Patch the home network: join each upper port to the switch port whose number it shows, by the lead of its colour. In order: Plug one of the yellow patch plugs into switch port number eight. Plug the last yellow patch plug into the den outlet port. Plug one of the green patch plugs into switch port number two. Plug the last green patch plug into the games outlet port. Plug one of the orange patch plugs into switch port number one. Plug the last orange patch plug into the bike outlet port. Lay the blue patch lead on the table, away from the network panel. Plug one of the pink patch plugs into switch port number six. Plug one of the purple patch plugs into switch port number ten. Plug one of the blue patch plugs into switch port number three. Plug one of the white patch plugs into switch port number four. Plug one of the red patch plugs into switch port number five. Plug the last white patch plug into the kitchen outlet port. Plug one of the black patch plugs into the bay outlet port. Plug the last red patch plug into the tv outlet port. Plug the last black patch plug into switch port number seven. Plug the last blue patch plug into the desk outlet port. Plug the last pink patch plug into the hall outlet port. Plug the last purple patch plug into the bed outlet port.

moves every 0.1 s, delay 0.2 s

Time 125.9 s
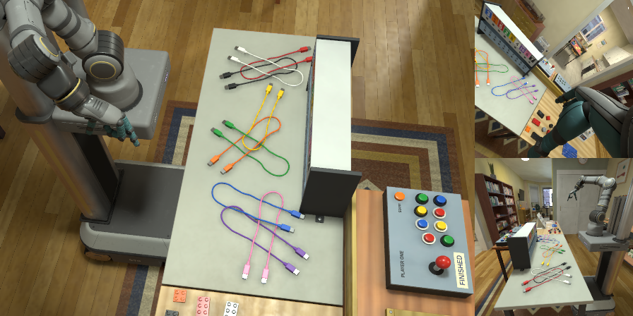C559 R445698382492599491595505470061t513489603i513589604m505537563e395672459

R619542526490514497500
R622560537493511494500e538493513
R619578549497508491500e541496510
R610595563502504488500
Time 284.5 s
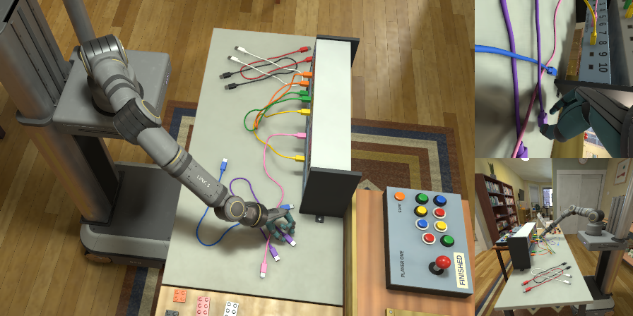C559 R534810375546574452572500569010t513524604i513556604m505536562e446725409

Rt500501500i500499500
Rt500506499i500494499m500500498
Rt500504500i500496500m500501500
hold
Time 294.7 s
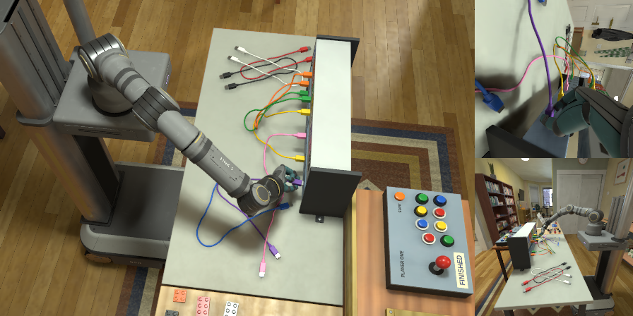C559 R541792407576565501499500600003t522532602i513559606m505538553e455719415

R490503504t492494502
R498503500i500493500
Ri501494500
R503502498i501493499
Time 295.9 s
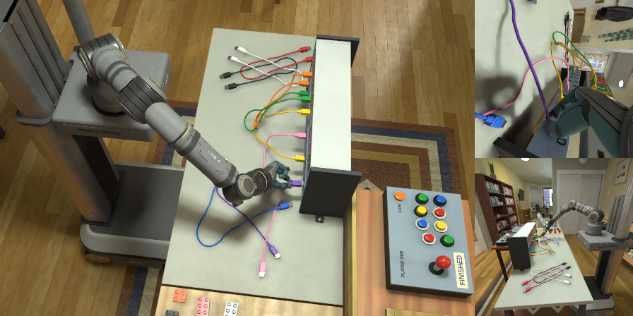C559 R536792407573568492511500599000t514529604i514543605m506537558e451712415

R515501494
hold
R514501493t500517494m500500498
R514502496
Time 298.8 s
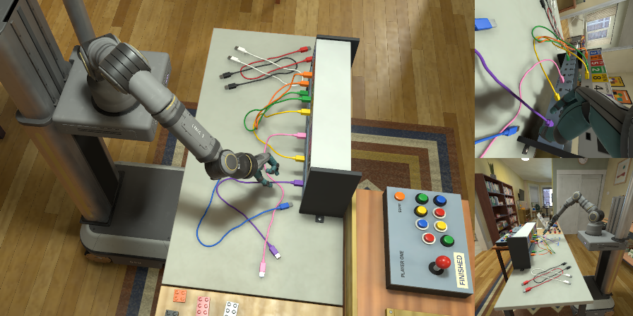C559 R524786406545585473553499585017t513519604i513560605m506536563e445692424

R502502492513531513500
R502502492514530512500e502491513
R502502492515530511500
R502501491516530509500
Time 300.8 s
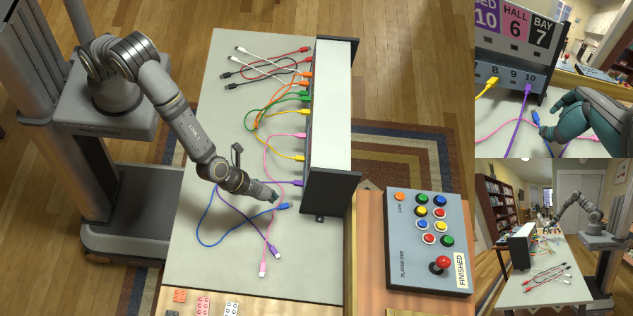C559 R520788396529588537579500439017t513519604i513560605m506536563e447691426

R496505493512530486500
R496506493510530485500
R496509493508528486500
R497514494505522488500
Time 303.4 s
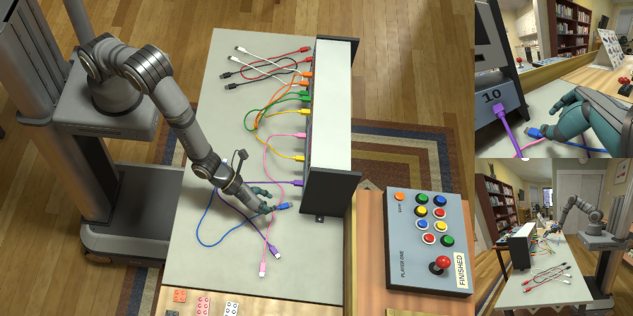C559 R527798395570567524532500405011t513522604i513555605m505536562e458701427

R511523503t500499500i500502500m500500501
R505525501
R503525500
R502522500
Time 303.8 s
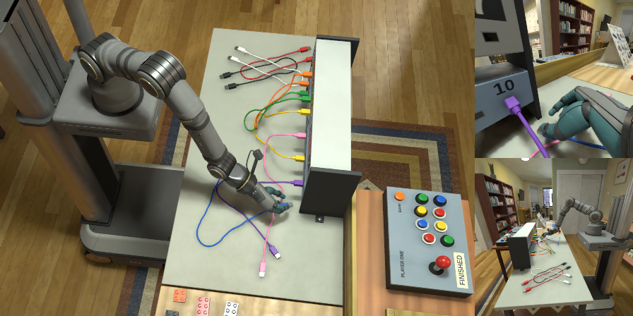C559 R534804397570568524533500405010t513523604i513555605m505537562e462708427

R502518500
R501512500
R501507499
hold
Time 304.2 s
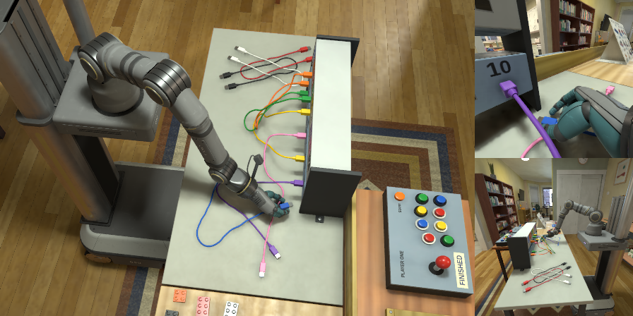C559 R534811398570568524533500405012t513522604i513556605m505536563e464712426

hold
hold
R501503499501500497500
R501503500503500493500
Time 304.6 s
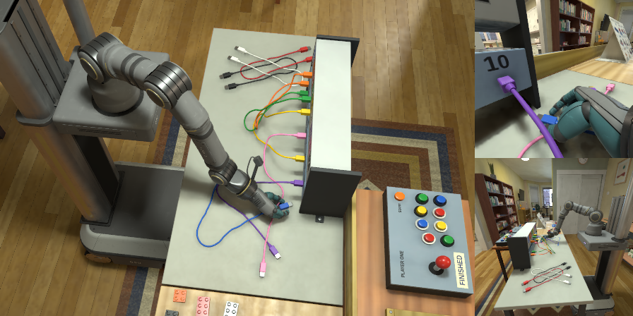C559 R534811398570568524532500405012t513522604i513556605m505536563e464713426

R500504499504500490500
R500504499504500490500
R500503499
R501502500501500496500
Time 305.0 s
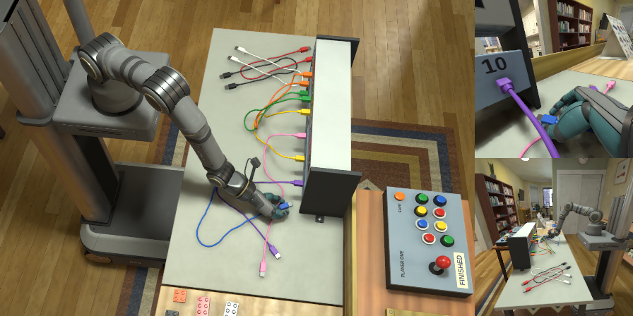C559 R534812398575561526532500405012t513522604i513556605m505536563e462715423

R501502500
Rt499502501i500499501
Rt500504500i500497500
Rt500505500i500496500
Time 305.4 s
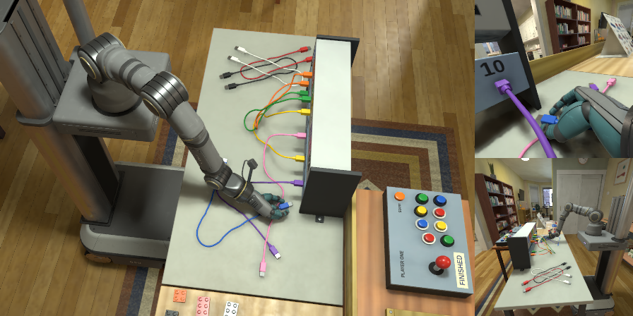C559 R533812398577558526532500405011t513522604i513556605m505536563e462717422

Rt500506500i500495500
Ri500496500
Rt499504500i500496500
Rt500504499m500500499
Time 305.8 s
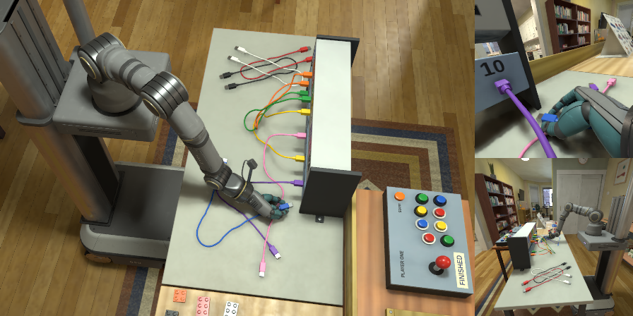C559 R533812398577558526532500405005t513527605i513552606m505536563e462717422

Rt500508497i501492497m500500498
Rt501512496i502488496m500500497
hold
R501501499m500500497
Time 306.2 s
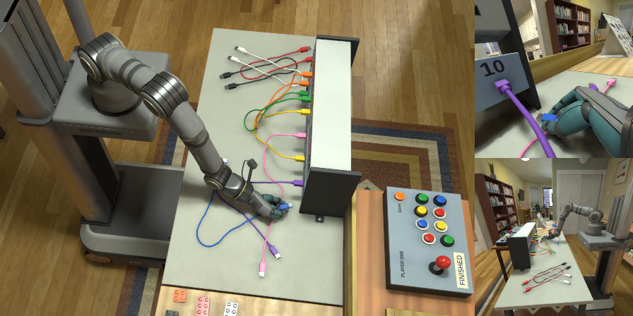C559 R533812398577558526532500405003t513528604i513551605m505537561e462717422

R498498500
R493494500m500500497
R488489501
R484485502
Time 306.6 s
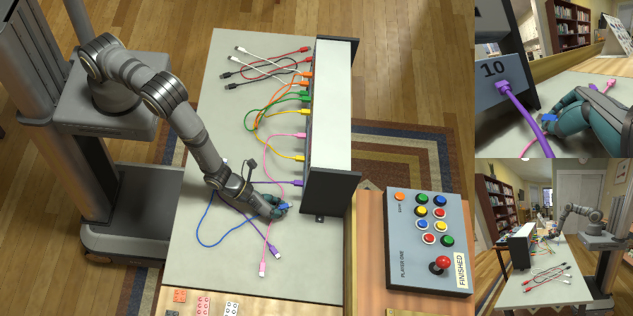C559 R533811398577558526532500405003t513528604i513551605m506537558e461715422

R484484502m500500497
R486487502
R491492501
R496497500m500500498
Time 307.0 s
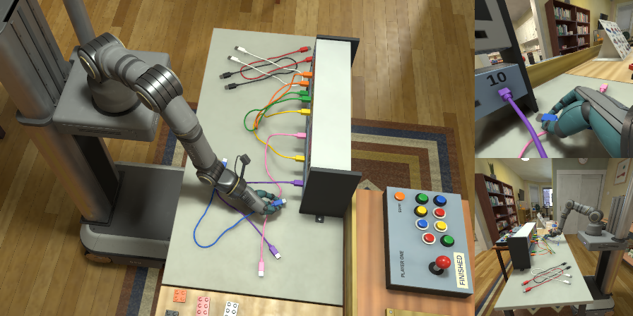C559 R527805398577558526532500405003t513528604i513551605m506537555e459709422

hold
hold
hold
R498496501500504500500
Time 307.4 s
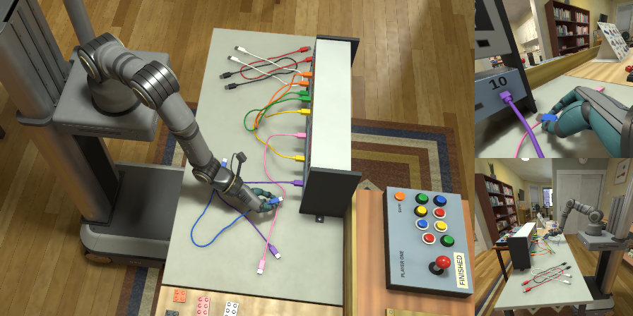C559 R526804399577558526532500405003t513528604i513551605m506537553e458708422

R494489503500508501500m500501499
R488475507500515501500
R481464511500521502500
R475454514499526503500
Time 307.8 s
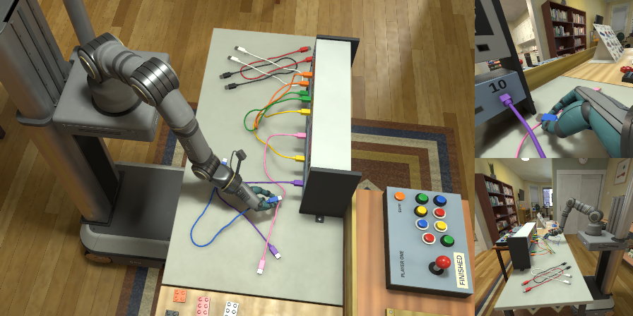C559 R524801399579558521526500403003t513528604i513551605m506538553e458704424

R472450516499529504500
R471449518500529505500
R473451522500528504500
R478459530501524503500
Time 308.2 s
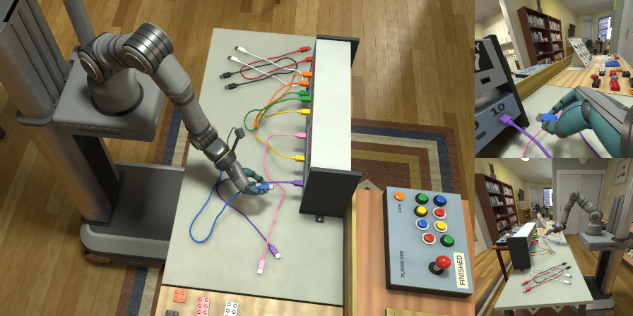C559 R516785403579561497496500400004t513528604i513551605m506538552e454687438

R484469540501520503500
R489479550501515502500
R493485558500512502500
R495488563500510502500
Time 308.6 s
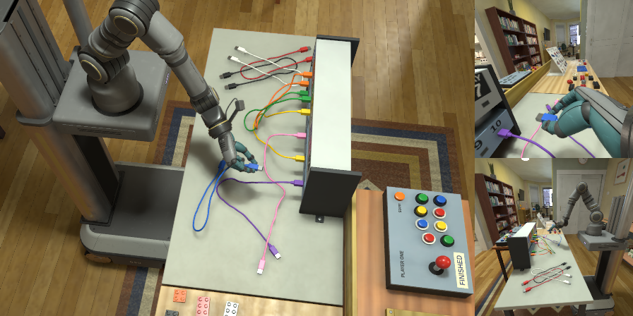C559 R509773414575563479473500404004t513528604i513551605m506538552e448677452

R496489565500509502500
R496490565501509502500
R497490566501509501500
R497490566501509501500
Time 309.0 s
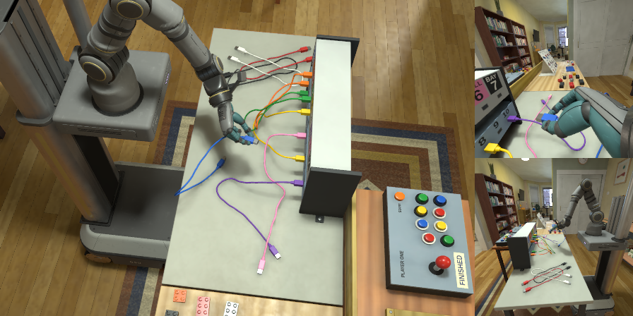C559 R507769434571564471463500407004t513528604i513551605m506538552e447675460

R498490566501508501500
R501493563
R505499560
R516509552500495500500
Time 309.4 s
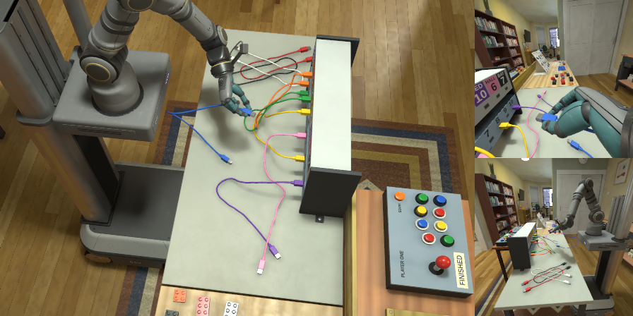C559 R506765454568565466455500411004t513528604i513551605m506538552e450676466

R526519545500489499500
R535528539499482499500
R539533535499479498500
R541535529500480498500
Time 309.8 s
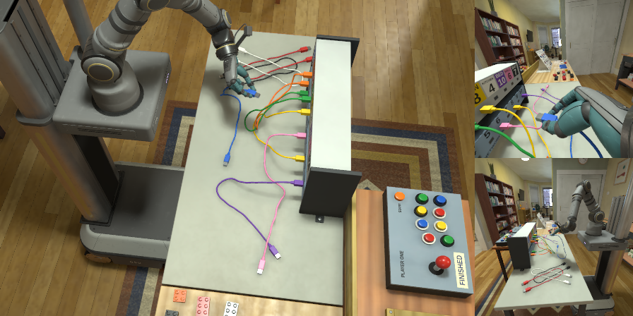C559 R513769470571564471463499407004t513528604i513551605m506538552e458682471

R542537522500482498500
R542539513501486498500
R543540505501490499500
R542538500501493499500
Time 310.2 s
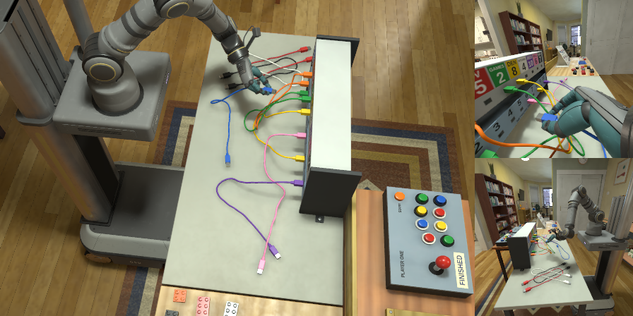C559 R526780478576563485481499402004t513528604i513551605m506538552e467692474

R540534496
R536525495500497499500
R531516496
R524509496
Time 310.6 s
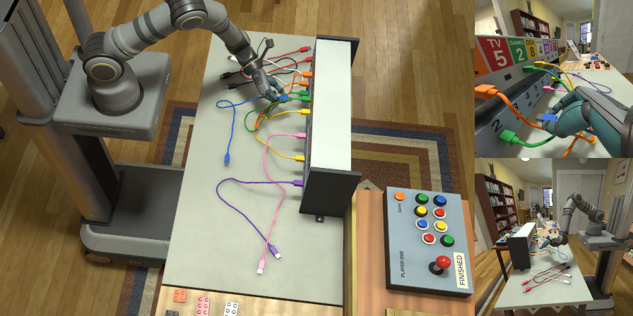C559 R538790478578562490487500401004t514528604i513551605m506538552e474702475

R517505497
R511503498
hold
hold
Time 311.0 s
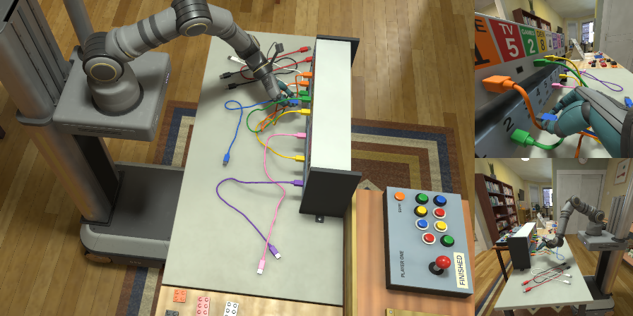C559 R544792477578562490488500401004t514528604i513551605m506538552e476706475

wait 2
R506503499
R509502499
R512502498
R512502498
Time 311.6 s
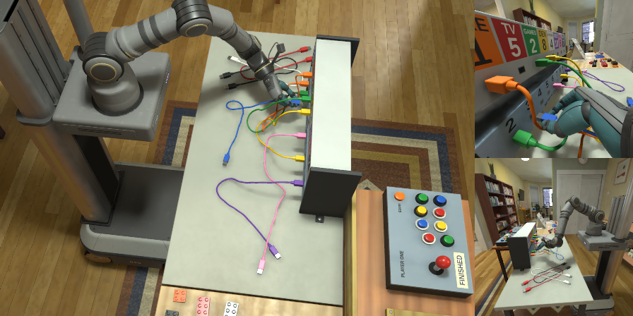C559 R545792477578562491488500401004t514528604i513551605m506538552e476706475

R511502498
R510503499
R508503499
hold
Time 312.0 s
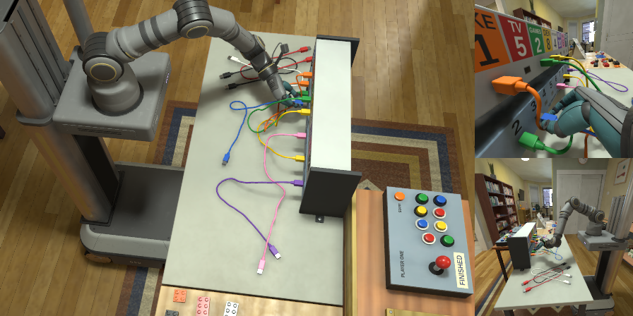C559 R548792477578562491488500401004t514528604i513551605m506538552e477707475

hold
hold
Rt501515495i503486495m500500501
R506503499500503500500t502525489i505476489
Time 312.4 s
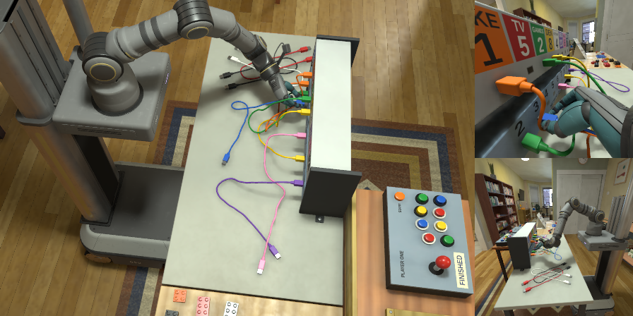C559 R548792477578562491488500401003t514528604i513551605m506538552e477708475

R508503500500507500500t503532483i506469482
R510503500500509500500t504532483
R511503501500509500500
R510503501500508500500i506468482
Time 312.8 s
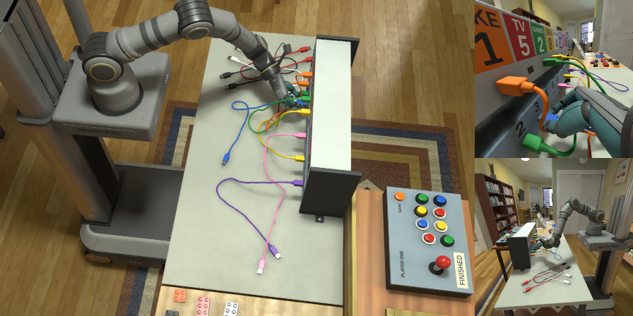C559 R549792477578562487484500401002t512530604i513551605m506538553e477710476

R512502501500507500500m500500499
R513503501500507500500
R514503501500507500500
R515503501500506500500
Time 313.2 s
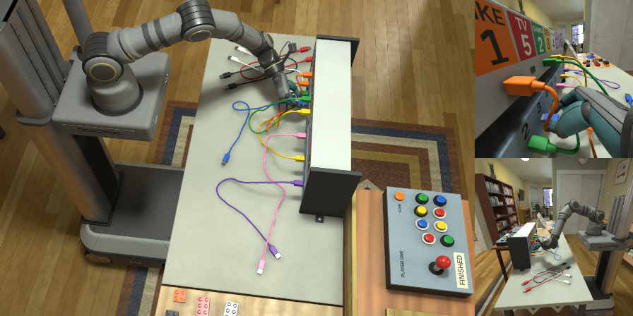C559 R550792477576562481475500403001t510532603i513552606m506538553e478713477

R516503500500504500500
R517503500t508528485i507465480
R517504499
hold
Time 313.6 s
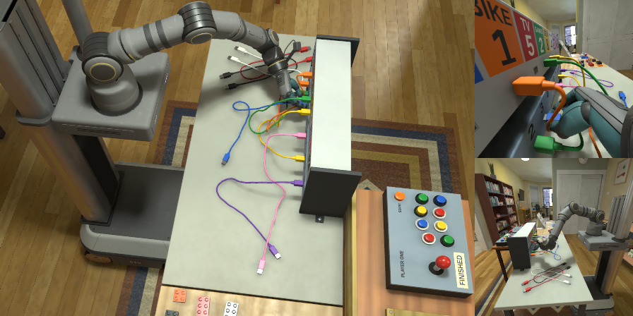C559 R552792477574562476469500405000t507534602i513554606m506538552e479716479

R514504499
hold
hold
hold
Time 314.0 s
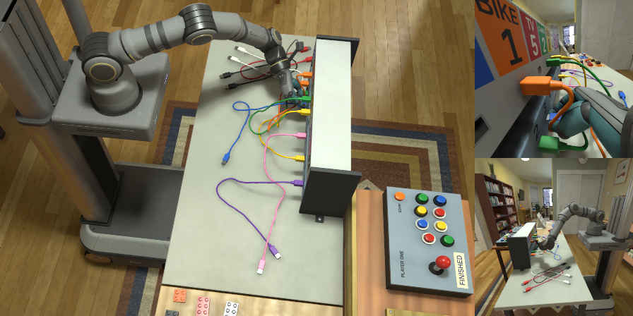C559 R553792477574563475468500405000t505535601i512554606m506538552e479717479

R505505498t511522490i507467484
R499505497t510520491i506469485
R497505497t509513495i504476490m500500502
R497505497t507499501i501491497m500499506
R494504497499496499500t506489502i499502499m499500507
R490504497499491497500t504488502i497504499m499501506
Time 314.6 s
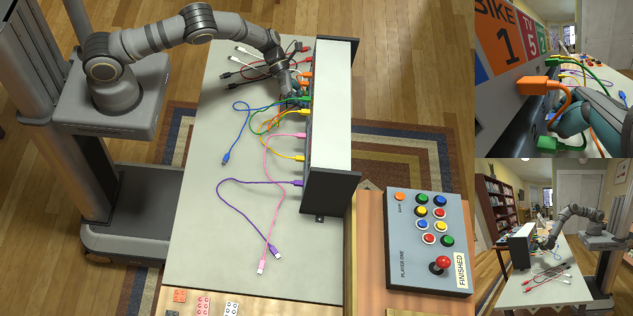C559 R552792477574562476469500405000t508533602i516553606m506538553e479715478

R482504498499486496500t504489501i498505499m500500502e491470491
R476504499500484496500t503492501m500500502
R480504499500487497500t502494501i500501500
Rm500500502
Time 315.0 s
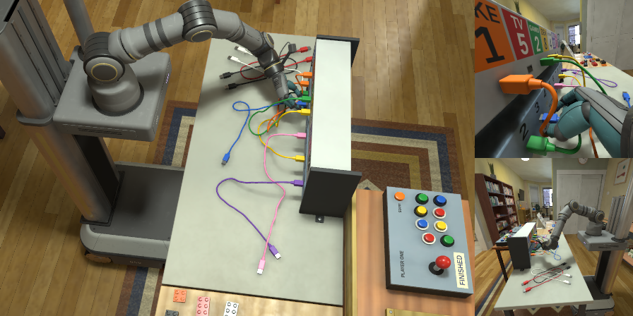C559 R548793476579559483479499402013t513522604i513557605m505538560e478710476

Rt499501500
R500502500t499503500
Rm500499501
Rt499502500
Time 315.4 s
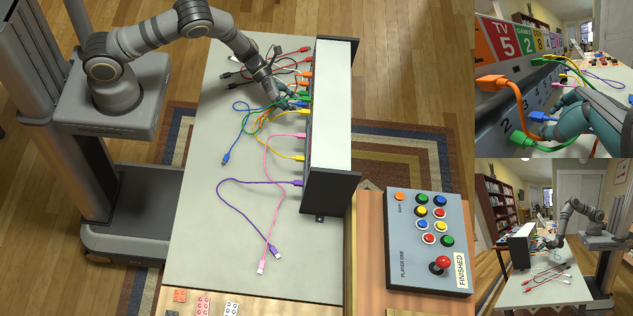C559 R543793477581558490488500401016t514518605i513557605m505537561e477707475

hold
Rt499503500i499499501
R502502499t499506500i499497501
R503502499i500495500
Rt500506500i501493500
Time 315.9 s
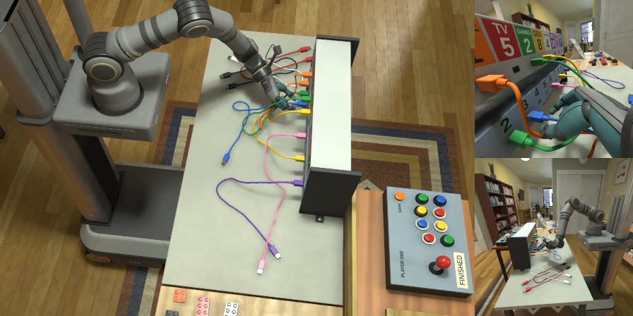C559 R543793477581558490488500401011t513523605i512557606m505536562e476707475

R503502499t500506500i501492500
R503502499t500505500
R504502499t500505500i501493500
R504502500t500504500i501493499
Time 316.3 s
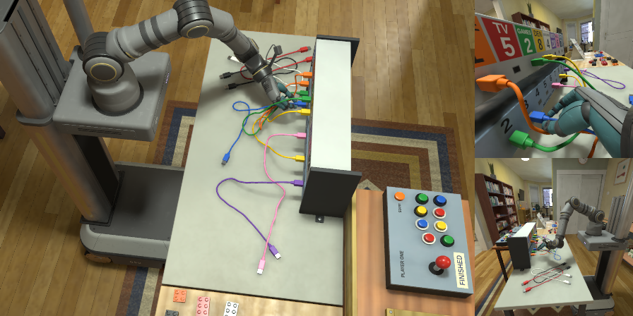C559 R544793477581558490488500401000t513530605i513549606m505536562e477707475

R505501501t500506498i501493498
R507501502t501513496i502486495m500500498
R509501502t502519493i503480492m500500497
R511501502t503521492i504478491
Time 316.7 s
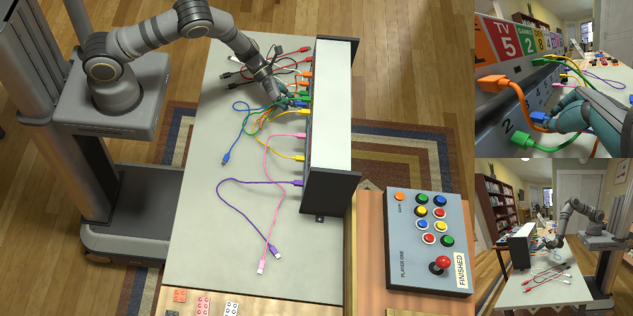C559 R544793477581558490487500401000t512531605i513547606m505536562e477707476

R513501502m500500497
R515501502m500500497
R515501502i504477490
R512501502
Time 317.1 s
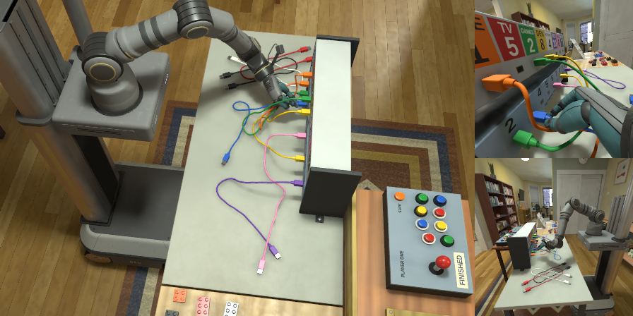C559 R546793477581558489487500401000t511533605i513548607m505536558e477708476

Rm500500497
R512502500
R512503497
hold
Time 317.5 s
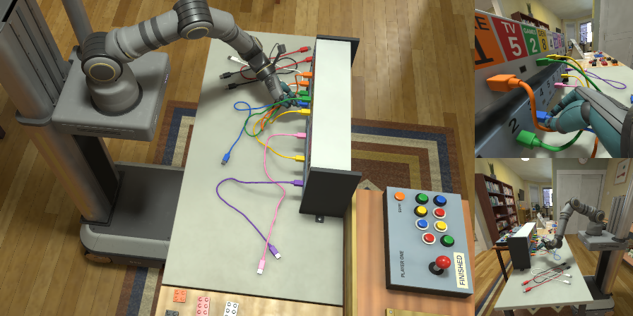C559 R546792477580558489487500401000t511534604i513548607m505536555e477709476

Rm500501498
hold
R511502498
hold
hold
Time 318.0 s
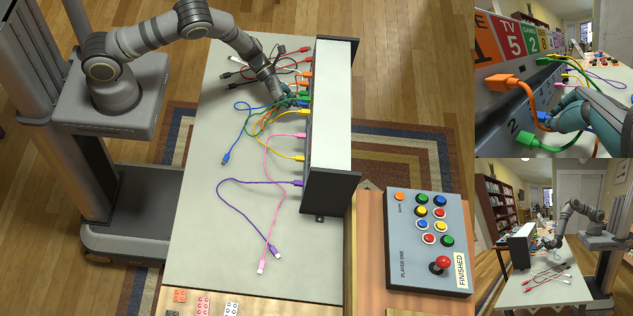C559 R546793477580558489487500401000t510533605i513547606m505537553e477709476

R505501499t504516493i503481492m500500501
R500501500t503505497i501493497m500499504
R498501500t502491499i499508499m500499508
Rt502487500i498513499m500500507
Rt502487500i499515499m500501504
R499500500t501488500i499510500m500500502
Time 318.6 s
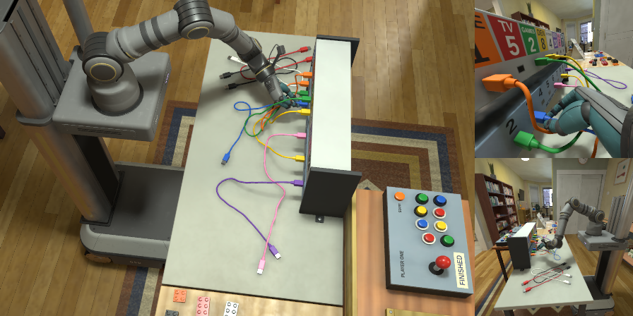C559 R546793477581558489487500401001t512529604i513549605m505536558e477708476

R498497500t501492500i500504500m500500502
R494493501
R486483502500498500500i500499500
R478474505500496500500t500502500
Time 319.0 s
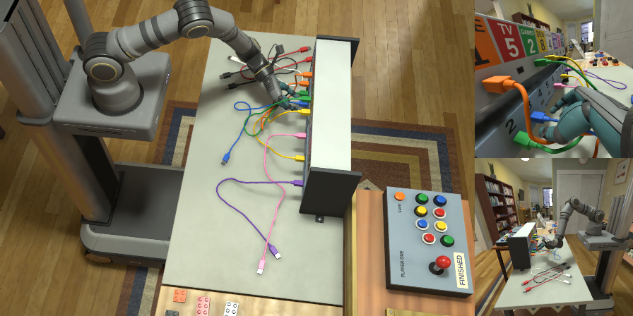C559 R545792477581558490488500401020t513516604i513561605m505537562e476706475

R468466509500491501500t500504500
R462465515500485501500
R465471521500478502500
R472481527500473502500
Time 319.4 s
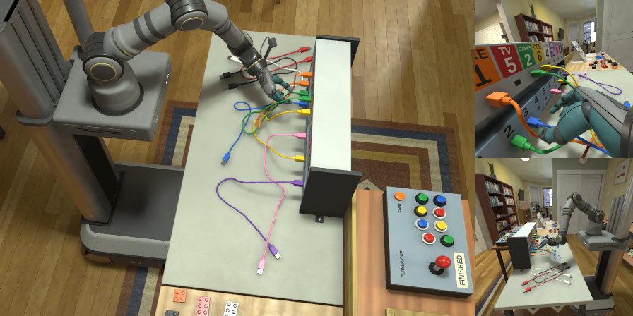C559 R537783479581558495494500400019t513517604i513560605m505537562e469694474

R481491533500469502500t499501500
R487497537500467502500
R490501539500465502500
R491502540500464502500
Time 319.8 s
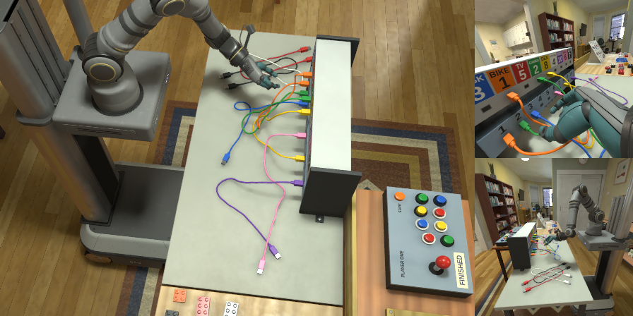C559 R528776489578559519523500403017t513519604i513560605m505537562e461685473

R492503541499464502500
R493502540499464502500
R493504537499464502500
R493506533499464502500
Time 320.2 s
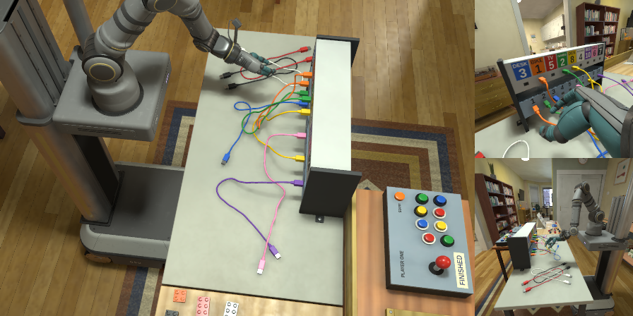C559 R524776503564561546559500419017t512519604i513560605m505537562e458682472

R493508526499464501500
R493511521499465501500
R493513517500465501500
R493515515500464501500
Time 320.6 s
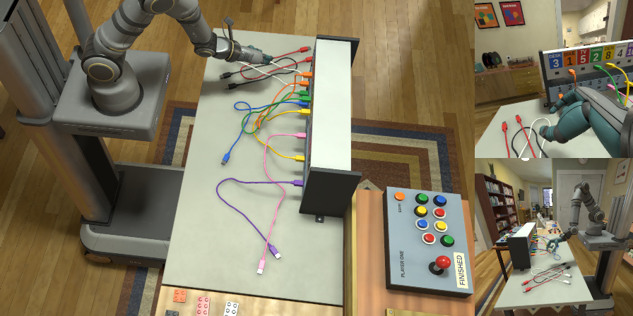C559 R521778514541563566585500448017t512519604i513560605m505537562e459683468

R493515514499464501500
R493515514499463501500
R493514514499463500500
R494514514499464500500
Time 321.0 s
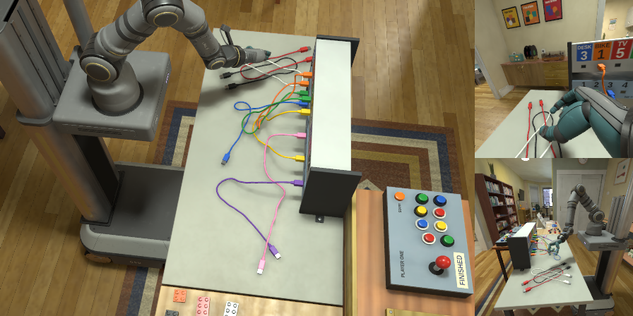C559 R517782520512564576599501484017t512519604i513560605m505537562e464687459

R495514514499464499500
R496514515499464499500
R496514515499464499500
R495515515498464499500
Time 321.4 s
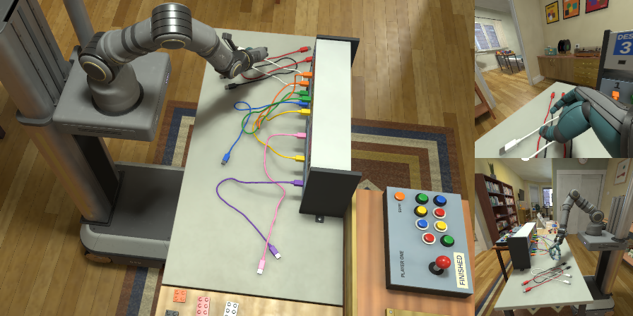C559 R513786526481565574597501524017t512519604i513560605m505537562e469697449

R493516516498464499500
R492516516498464499500
R492516516498465499500
R492517515498467499500
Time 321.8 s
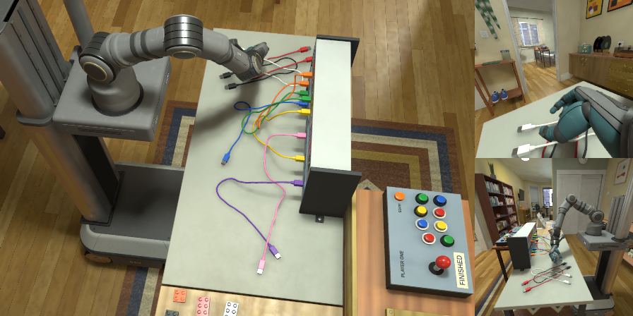C559 R510791531456566560581500559017t512519604i513560605m505537562e475704457

R494519512499473499500
R496521509499480500500
R498520505
R500516503500494500500
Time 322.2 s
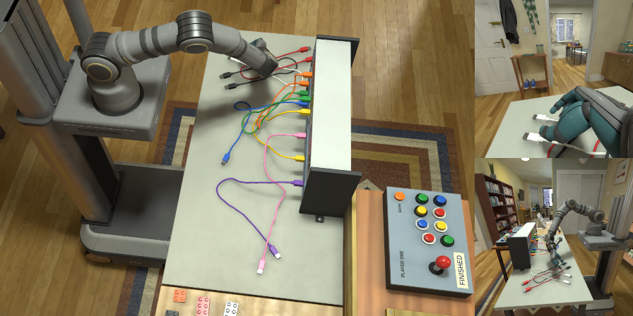C559 R507796535439568541556500583017t512519604i513560605m505537562e479712467

R501511500
hold
hold
hold
